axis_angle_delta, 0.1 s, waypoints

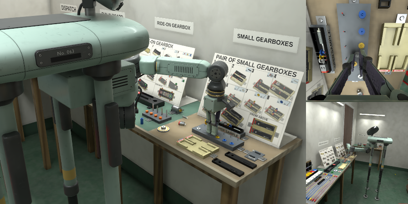R 655 -46 39, 0 0 -100, -100 1 0, 11. Base. Camera -285 -774 628, 60 71 -37, 76 -65 -1

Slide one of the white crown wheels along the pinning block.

position: 0.0 0.0 0.1; rotation: -0.14 0.11 0.98 0.6; gripper: 0.0
base: -0.1 0.0 0.0
